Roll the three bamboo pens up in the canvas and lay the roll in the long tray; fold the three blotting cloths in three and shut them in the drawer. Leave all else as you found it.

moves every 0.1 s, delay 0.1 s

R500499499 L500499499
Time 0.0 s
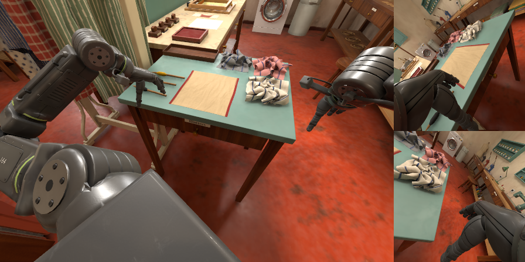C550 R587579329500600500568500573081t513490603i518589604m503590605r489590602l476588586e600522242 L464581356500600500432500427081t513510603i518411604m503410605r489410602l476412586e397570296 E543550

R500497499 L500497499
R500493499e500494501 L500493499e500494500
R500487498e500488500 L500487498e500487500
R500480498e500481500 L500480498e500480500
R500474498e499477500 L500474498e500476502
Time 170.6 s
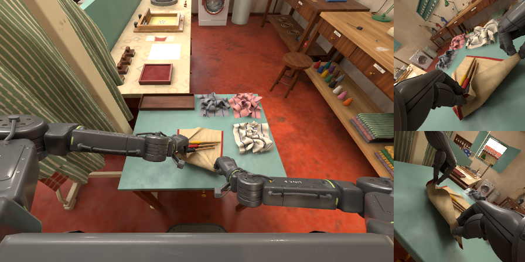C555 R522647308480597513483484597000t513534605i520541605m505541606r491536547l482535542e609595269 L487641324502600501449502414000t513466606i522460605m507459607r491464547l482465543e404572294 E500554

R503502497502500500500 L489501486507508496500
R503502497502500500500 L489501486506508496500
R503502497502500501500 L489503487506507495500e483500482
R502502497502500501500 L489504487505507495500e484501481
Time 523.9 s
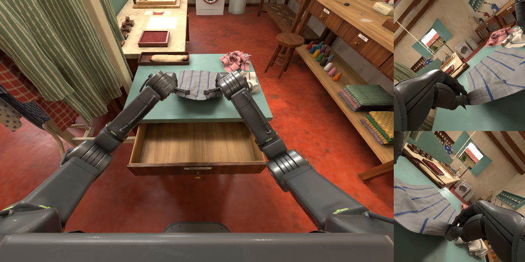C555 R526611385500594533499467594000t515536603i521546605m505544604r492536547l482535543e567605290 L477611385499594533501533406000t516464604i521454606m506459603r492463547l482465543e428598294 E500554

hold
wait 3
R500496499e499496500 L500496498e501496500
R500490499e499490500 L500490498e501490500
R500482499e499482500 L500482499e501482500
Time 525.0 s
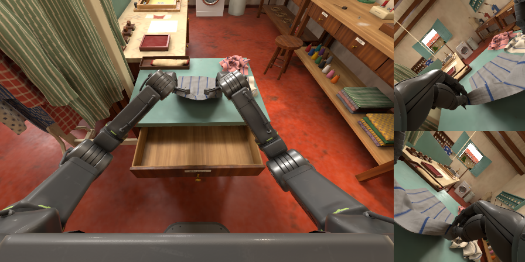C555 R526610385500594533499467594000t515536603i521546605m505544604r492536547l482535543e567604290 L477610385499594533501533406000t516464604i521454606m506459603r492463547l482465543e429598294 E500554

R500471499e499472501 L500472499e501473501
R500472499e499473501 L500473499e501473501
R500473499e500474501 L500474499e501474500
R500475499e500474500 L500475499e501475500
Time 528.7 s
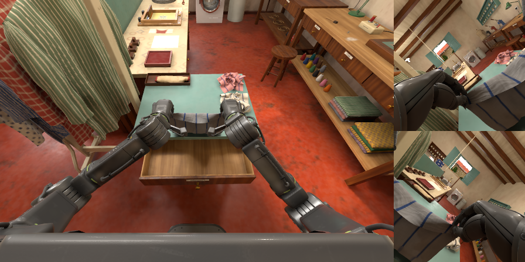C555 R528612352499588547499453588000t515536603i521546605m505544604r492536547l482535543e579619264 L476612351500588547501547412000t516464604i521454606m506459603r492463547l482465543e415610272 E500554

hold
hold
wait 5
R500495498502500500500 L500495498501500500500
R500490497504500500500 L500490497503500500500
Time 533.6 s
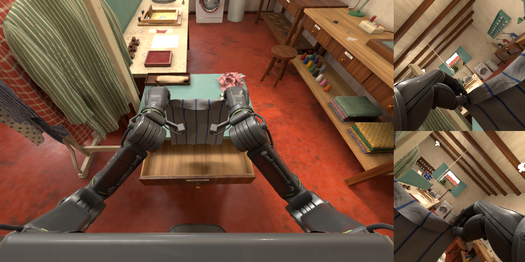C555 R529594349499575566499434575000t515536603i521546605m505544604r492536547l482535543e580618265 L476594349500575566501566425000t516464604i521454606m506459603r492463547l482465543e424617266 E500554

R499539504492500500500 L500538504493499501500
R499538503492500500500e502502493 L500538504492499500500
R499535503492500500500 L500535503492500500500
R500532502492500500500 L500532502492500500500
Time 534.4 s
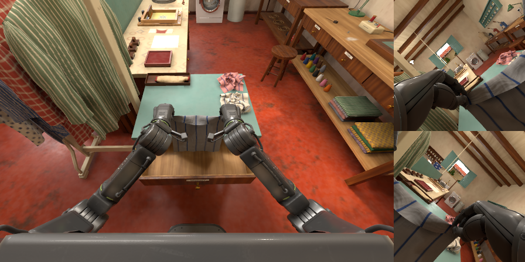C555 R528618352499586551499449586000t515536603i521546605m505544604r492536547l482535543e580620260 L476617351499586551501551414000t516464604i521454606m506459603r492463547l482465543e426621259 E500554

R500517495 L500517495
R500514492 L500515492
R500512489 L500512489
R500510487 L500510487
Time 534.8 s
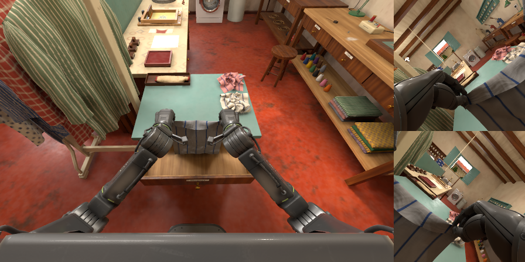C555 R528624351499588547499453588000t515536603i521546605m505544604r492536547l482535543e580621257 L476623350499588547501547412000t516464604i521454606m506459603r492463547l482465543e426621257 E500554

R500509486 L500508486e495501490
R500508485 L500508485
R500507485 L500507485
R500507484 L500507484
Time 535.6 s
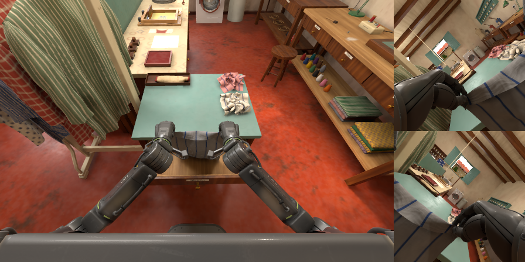C555 R528631341499588547499453588000t515536603i521546605m505544604r492536547l482535543e582622248 L476630341499588547501547412000t516464604i521454606m506459603r492463547l482465543e424622248 E500554

R500511485 L500511485
R500511485 L500511485
R500511485501500500500 L500511485501500500500
R500511485 L500511485
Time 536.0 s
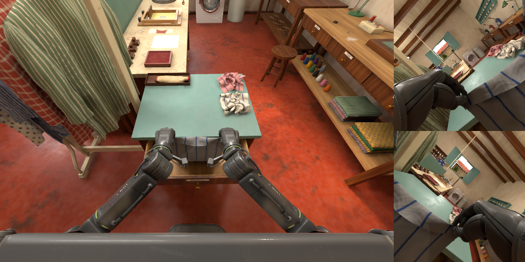C555 R528634337499588547499453588000t515536603i521546605m505544604r492536547l482535543e583622243 L476634336499588547501547412000t516464604i521454606m506459603r492463547l482465543e423623243 E500554

R500512485 L500512486
R500513485 L500513486
R500513486 L500513486
R500513486501500500500 L500513485501500500500
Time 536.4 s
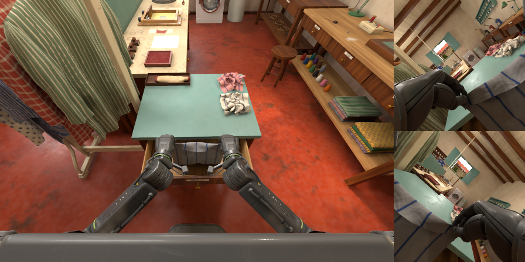C555 R528638332499588548499452588000t515536603i521546605m505544604r492536547l482535543e583622238 L476638331499588548501548412000t516464604i521454606m506459603r492463547l482465543e423623238 E500554

R500514486 L500514485e497498486
R500514485 L500514485e497498487
R500515485 L500515486e497498487
R500515486501500500500 L500515486501500500500e499498487
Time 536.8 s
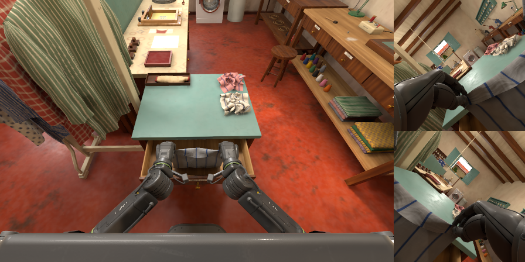C555 R529643327499587549499451587000t515536603i521546605m505544604r492536547l482535543e584622232 L476643326499587549501549413000t516464604i521454606m506459603r492463547l482465543e422622233 E500554

R500516486 L500516486
R500516486 L500516486
R500514488 L500514488
R500511490 L501511490
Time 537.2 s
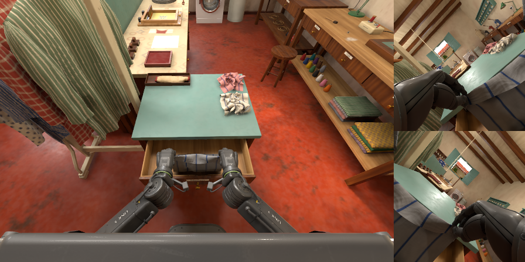C555 R529649322499587550499450587000t515536603i521546605m505544604r492536547l482535543e584622227 L476649322499587550501550413000t516464604i521454606m506459603r492463547l482465543e421622228 E500554

hold
R500503497 L500503497
hold
hold
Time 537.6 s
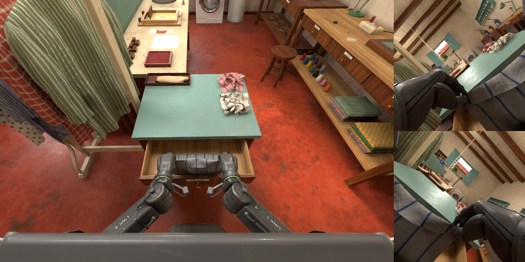C555 R529652320499587550499450587000t515536603i521546605m505544604r492536547l482535543e583621225 L476652320499587550501550413000t516464604i521454606m506459603r492463547l482465543e422622226 E500554

hold
L500500499501500500500
hold
hold
R500500500
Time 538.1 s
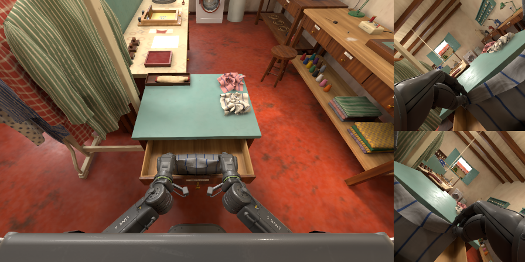C555 R529652320499587550499450587000t515536603i521546605m505544604r492536547l482535543e583621225 L476652319499586550501550414000t516464604i521454606m506459603r492463547l482465543e422622225 E500554

hold
hold
R500499500501500500500
hold
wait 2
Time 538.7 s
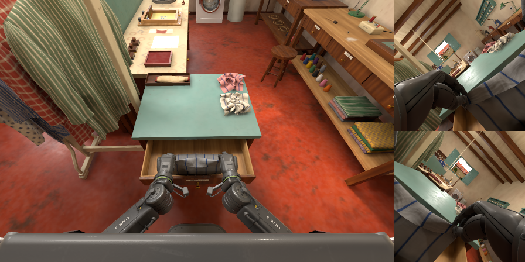C555 R529652320499586550499450586000t515536603i521546605m505544604r492536547l482535543e583621225 L476652319499586550501550414000t516464604i521454606m506459603r492463547l482465543e422622225 E500554

R500500499
R500500500 L500500501
R501500503 L500500504
R501501507500500499500 L500501508
R501502511e501502512 L500502512499500500500
R500504513499500499500 L500504515
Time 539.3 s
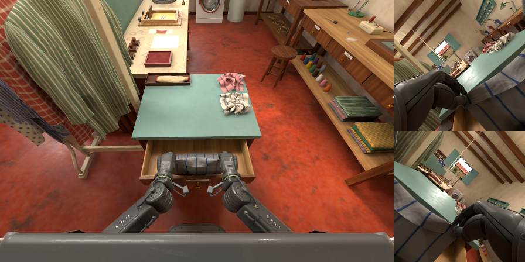C555 R529652322499586550499450586000t515536603i521546605m505544604r492536547l482535543e583622226 L476652321499586550501550414000t516464604i521454606m506459603r492463547l482465543e422622226 E500554

R500505514 L500505515498500500500
R500505514498500500500 L500506515
R500505514498500500500 L500506514498500500500
R500506514498500500500 L500506514
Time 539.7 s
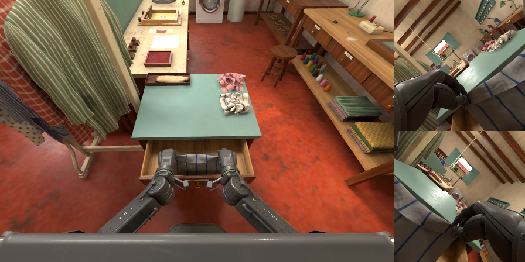C555 R529654326500587549499451587000t515536603i521546605m505544604r492536547l482535543e582622230 L476654326499587549501549413000t516464604i521454606m506459603r492463547l482465543e423623230 E500554

R500507514498500500500 L499507514498500500500
R500508513 L499508514498500500500
R500508513498500500500 L499509514498500500500
R500509513 L500510513498500500500
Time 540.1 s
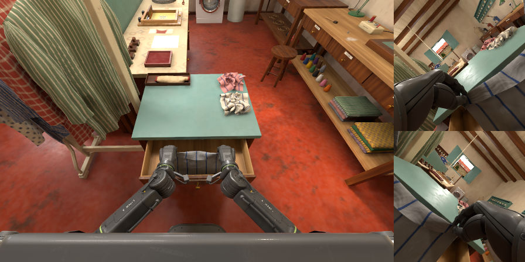C555 R529656331500588547499453588000t515536603i521546605m505544604r492536547l482535543e581623235 L476656331499588547501547412000t516464604i521454606m506459603r492463547l482465543e425624235 E500554

R500510513498500500500 L500510513e503500514
R500511513498500500500 L500511513498500499500
R500511513498500500500 L500512513
R500512513498500500500 L500513513498500500500
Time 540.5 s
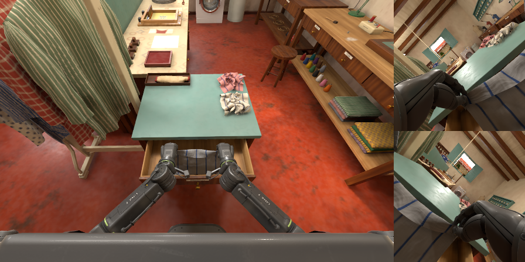C555 R529660336500589545499455589000t515536603i521546605m505544604r492536547l482535543e579624239 L476661336499589545501545411000t516464604i521454606m506459603r492463547l482465543e426624239 E500554

R500513513498500500500 L500513513498500500500
R500514513 L500513513498500500500
R500515513498500500500 L500514513498500500500
R500515512498500500500 L500515512498500500500
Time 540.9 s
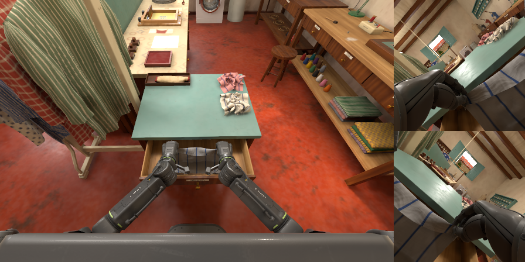C555 R529665341500590543499457590000t515536603i521546605m505544604r492536547l482535543e577624243 L476665341499590543501543410000t516464604i521454606m506459603r492463547l482465543e428624243 E500554

R499516512 L500515512498500500500
R500516512498500500500e495500515 L500516512498500500500
R500518512 L500517512498500500500
R500518513498500500500 L500518512498500500500
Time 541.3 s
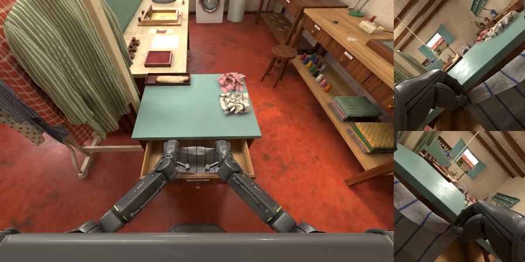C555 R529671345500591541499459591000t515536603i521546605m505544604r492536547l482535543e574625247 L476671345499592540502540408000t516464604i521454606m506459603r492463547l482465543e431625248 E500554

R500519512498500500500 L500519511498500500500
R500518511 L500517510
R500515509498500500500 L499515508499500500500
R500510506 L500510505499500500500
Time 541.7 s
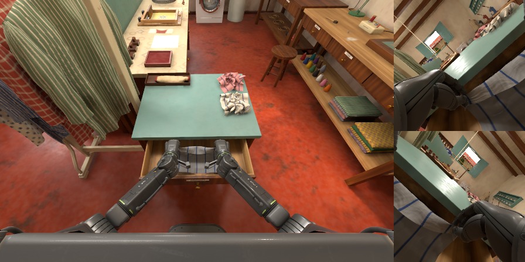C555 R529678350500592539499461592000t515536603i521546605m505544604r492536547l482535543e571625252 L476678349499592538501538408000t516464604i521454606m506459603r492463547l482465543e435625251 E500554

R500505503 L500506502
hold
hold
hold
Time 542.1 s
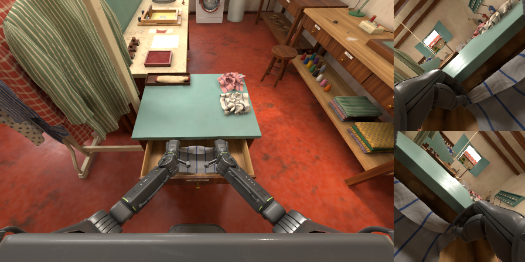C555 R529680351500593537499463593000t515536603i521546605m505544604r492536547l482535543e569625254 L476681351499593537501537407000t516464604i521454606m506459603r492463547l482465543e436625253 E500554

hold
hold
L499499500
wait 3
R500501497499500500500 L500501498499500500500
R500504495498500500500 L500503495498500500500
R500507492497499500500 L501506492497500500500
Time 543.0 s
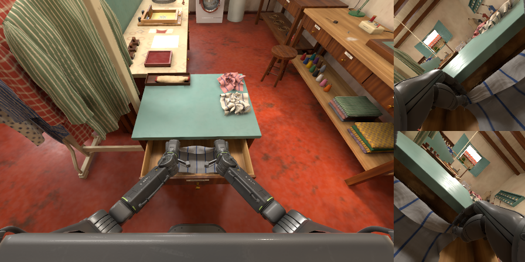C555 R529681351500593537499463593000t515536603i521546605m505544604r492536547l482535543e569625254 L476681351499593537502537407000t516464604i521454606m506459603r492463547l482465543e436625253 E500554

R500509490496499500500 L501508490496500500500
R500509489495500500500 L501509489495500500500
R500510489495500500500 L500510489495500500500
R499510489495500500500 L500510489495500500500e496499501
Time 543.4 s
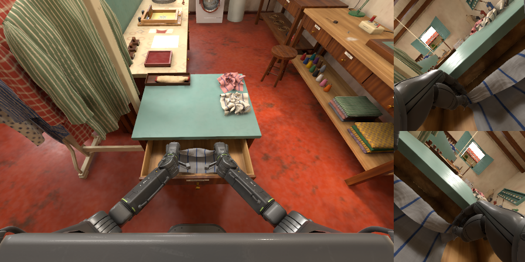C555 R529684348500595532499468595000t515536603i521546605m505544604r492536547l482535543e570625253 L476684347499595532502532405000t516464604i521454606m506459603r492463547l482465543e436625253 E500554

R499511489495500500500 L500511489495501500500
R500510489494500500500 L500510489495501500500
R500510489494500500500 L501510489494500500500
R501510489493500500500 L500510489493500500500
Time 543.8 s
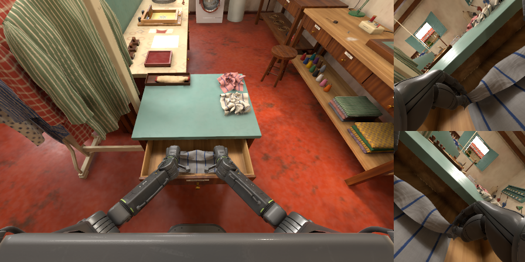C555 R529688344500596526499474596000t515536603i521546605m505544604r492536547l482535543e570625252 L476688344500596526501526404000t516464604i521454606m506459603r492463547l482465543e435625253 E500554

R500510489493500500500 L501510489492500500500
R501510489492500500500 L500510489492500500500
R500510489492500500500 L500510489492500500500
R500510490492500500500 L500510490492500500500
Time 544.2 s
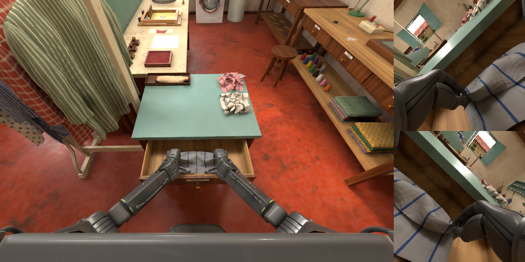C555 R529691340500598518499482598000t515536603i521546605m505544604r492536547l482535543e571625253 L476691340500598517501517402000t516464604i521454606m506459603r492463547l482465543e434624253 E500554

R500510490493500500500 L500510490492500500500
R500509491494500500500 L500508491493500500500
R500507493495500500500 L500506493495500499500
L500503495
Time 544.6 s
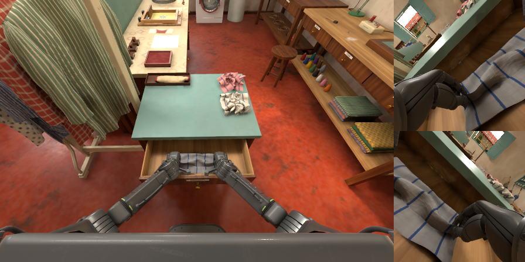C555 R529695337500600510499490600000t515536603i521546605m505544604r492536547l482535543e571624253 L476695336500600509501509400000t516464604i521454606m506459603r492463547l482465543e434624254 E500554

R500501498498500500500 L500502498499500500500
L500500499
hold
hold
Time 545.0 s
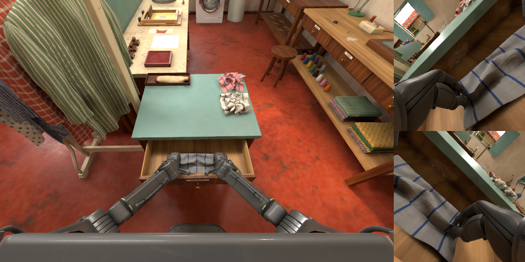C555 R529696336500600507499493600000t515536603i521546605m505544604r492536547l482535543e571624254 L476696336500600507501507400000t516464604i521454606m506459603r492463547l482465543e434624254 E500554

R500498500497500500500 L499498500497500500500
R500496501494500499500 L499497500493500500500
R500494502489500499500e505494518 L500495501489500500500
R500494502486500500500 L500494502486500500500
R500494502483500500500 L500494503484500500500
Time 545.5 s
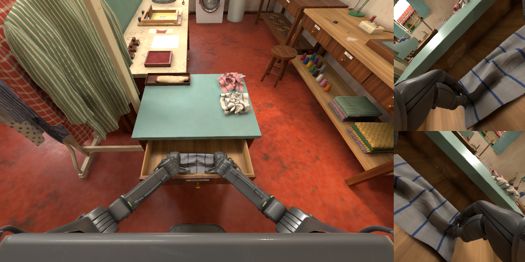C555 R529695337500600501499499600000t515536603i521546605m505544604r492536547l482535543e571623257 L476695336500600501501501400000t516464604i521454606m506459603r492463547l482465543e434624256 E500554

R500494502482500500500 L500495502483500500500
R500495502482500500500 L500496501482500499500
R500496502483500500500 L500496501482500499500
R500497502483500500500 L500497502483500499500
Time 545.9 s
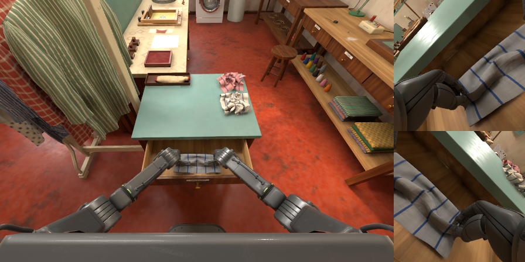C555 R529693337500598481499519598000t515536603i521546605m505544604r492536547l482535543e571621264 L476693336500598481502481402000t516464604i521454606m506459603r492463547l482465543e434621263 E500554

R500498501483500499500 L500498502483500500500
R500500501483500499500 L500500501483500500500
R500501500483500500500 L500501500483500500500
R500501499483500500500 L500502498483500500500
